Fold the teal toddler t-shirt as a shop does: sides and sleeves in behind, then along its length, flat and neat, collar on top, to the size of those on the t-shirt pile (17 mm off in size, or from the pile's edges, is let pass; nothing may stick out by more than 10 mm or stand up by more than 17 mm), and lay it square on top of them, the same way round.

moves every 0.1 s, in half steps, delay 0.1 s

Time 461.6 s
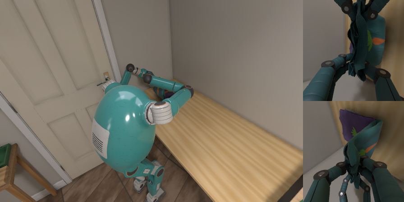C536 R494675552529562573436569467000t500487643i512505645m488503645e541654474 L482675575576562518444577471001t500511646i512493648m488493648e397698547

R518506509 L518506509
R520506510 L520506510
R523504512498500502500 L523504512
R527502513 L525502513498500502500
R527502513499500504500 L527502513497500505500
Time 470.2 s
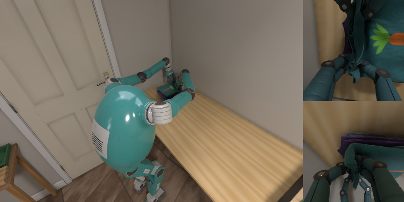C536 R540705574482585549412508454000t500488643i512506646m488503645e542658472 L529706597522597490412516454001t500511646i512494648m488493648e458659557

hold
hold
hold
R502502500501500496500 L500500502502500498500
R504502501t500514493i500489494m500492495 Lt500479489i500515492m500515492
R509502502503500495500t500493500i500511500m500514501 L502500502501500496500t500503498i500491499m500492499
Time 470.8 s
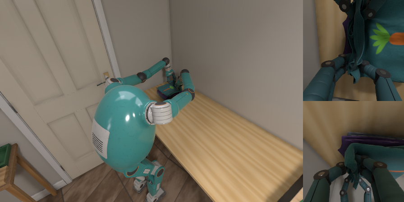C536 R540705574483585549412509454000t500488643i512506646m488503645e542658472 L529706597523597491412517455001t500511646i512494648m488493648e457660557

R511500506503500495500t500473502i500529501m500529502 L502500502501500496500t500527500i500470500m500473500
R513500506501502496500t500468502i500535501m500535503 L507498503502500498500t500533500i500471500m500467499
R509496506501500496500t500470501i500536500m500531501 L509496506503500495500t500535499i500470499m500470499
R507498505503500495500t500486500i500529498 L509496504t500525497
R505498503503500495500t500496500i500523497 L505498503501500496500t500517497i500491499m500493499
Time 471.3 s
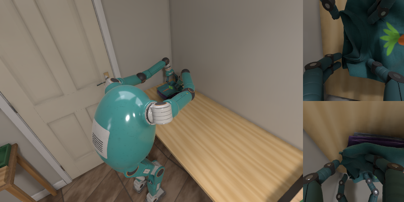C536 R544704576487585551412514454064t500456645i512538646m488537647e542657472 L530705598527596493413521455064t500543645i512463647m488461647e456661557

R505498503501500496500t500501500i500516498 L507498503501500496500
R505498503501500496500 L505498503502500498500
R505498503503500495500i500505500 L507496503504500497500t500501500
R507498503503500495500i500501501 L507498503503500495500t500498501
R507498503501500496500i500498501 L505498503501500496500t500495502
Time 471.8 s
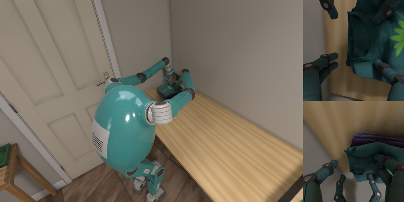C536 R545703577491584553413519455076t500456645i512555644m488543646e542657472 L532705599530595495414525455080t500555643i512457647m488457646e456661557

R507498505501500496500i500495502 L505496503501500496500t500493502
R507498505503500495500i500493502 L507496503501500496500t500492502
R507498503503500495500i500491502 L507498503501500496500t500493501
R507498503503500495500i500491501 L507496503503500495500
R507498505503500495500i500491501 L507496503
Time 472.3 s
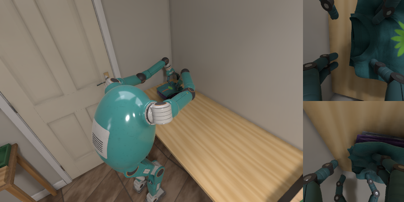C536 R547703577493584554414522455073t500456645i512549647m488543646e542657472 L534704600534594496415528456072t500546646i512457647m488457646e456661557

R505496503503500495500i500492500 L505498503502500498500
R505496503501500496500i500494500 L505498503501500496500
R507498503501500496500 L505496503503500495500
R505496503503500495500 L505496503503500495500
R505496503503500495500 L505496503
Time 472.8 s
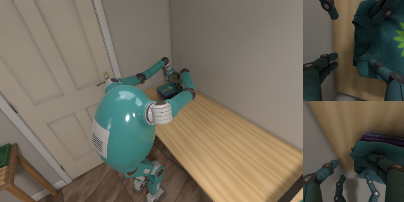C536 R549702578497583556415527455069t500455645i512541647m488543646e543656471 L535702600537593498416532456070t500545646i512457647m488457646e455662557

R505496503i500501500 L507496503501500496500
R505496503501500496500i500502500 L506496501
R502496502503500495500 L502498502502500498500
Ri500502500 L500496502502500498500
R500500500 L500500500
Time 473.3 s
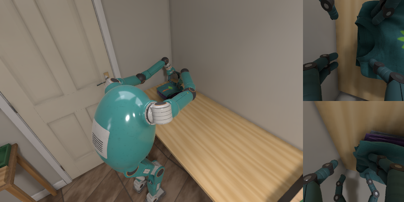C536 R550701579500581558416531456070t500455645i512542647m488543646e544656471 L537701601540592499417536457070t500544646i512457647m488457646e455662557

hold
hold
R502494498 L498494500
R503486495 L498486500
R502480491 L498480500
R500476490 L496476499
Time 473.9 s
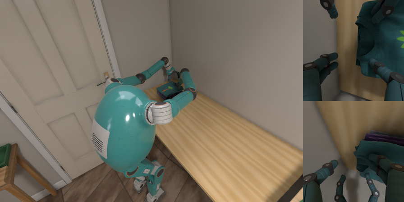C536 R550699578500581558416531456070t500455645i512543647m488543646e544656470 L536700601540592499417536457070t500544646i512457647m488457646e454662558

R498476492496502499500 L494474499
R497472494494502499500 L492472500500500498500
R493470493491502498500 L489470498
R490468492489504496500 L487472498500502498500
R486468492487504496500 L487470496499502496500
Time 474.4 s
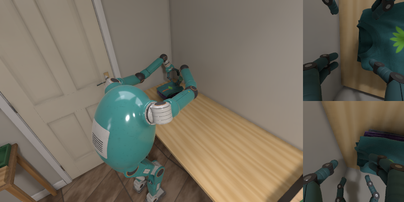C536 R549692576502584555415530456070t500455645i512543647m488543646e546652470 L534693601541591499418537457070t500544646i512457647m488457646e453661559

R484470491485504497500 L485468497
R482470489485504497500 L483470495497500496500
R479470488487504494500 L483470495
R479474488487504494500 L481474496500502498500
R479474488487504496500 L481474496499502496500
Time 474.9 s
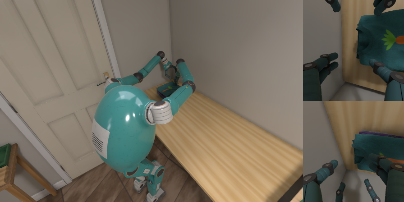C536 R545683573507590544415528456070t500455645i512543647m488543646e543644474 L530684600544590498418539457070t500544646i512457647m488457646e449661561

R479478488489504498500 L481478496
R480482490491502498500 L483480497
R484484491493502497500 L487484496498502498500
R488488492494502499500 L489488496
R493494495
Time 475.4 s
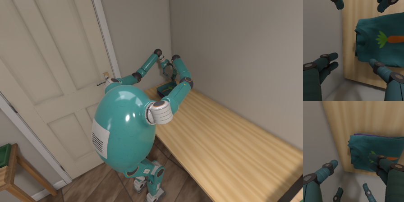C536 R540678570511593535414527456070t500455645i512543647m488543646e540639477 L526678599546589497419540458070t500544646i512457647m488457646e445662563

hold
hold
hold
R501502494502500502500t500496500i500505500m500504500
R502504487505498505500t500488500i500513500m500513500
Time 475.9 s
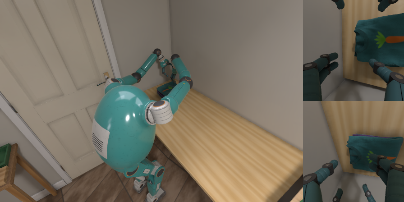C536 R539677569511594534414526456070t500455645i512543647m488543646e539638477 L525677598546589496419540458070t500544646i512457647m488457646e445662563

R503508483507498507500t500481500i500521500m500521500
R502510479508498509500t500475500i500523500m500525500e539518470
R504510477508498511500t500480500i500520499m500516500
R503512475511496512500t500486499m500512499
R503514473512496512500t500496500
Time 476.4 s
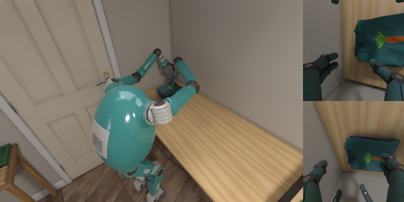C536 R539679564503591540413523456125t500428646i512571647m488570647e548643470 L525677598546589496419540458070t500544646i512457647m488457646e445662563

R503516471513496514500t500498500i500502500
R503518473513496516500m500501500
R501520475513496516500
R500522478515496513500
R498524480515496515500
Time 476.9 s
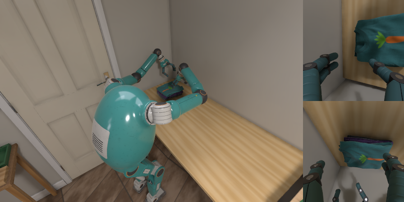C536 R540685556489584553412517455126t500424645i512574646m488574646e559657455 L525677598546589496419540458070t500544646i512457647m488457646e445662563

R497526484516496517500
R493526487515496515500
R494528489515498515500
R494530491515500515500
R494532491515498515500
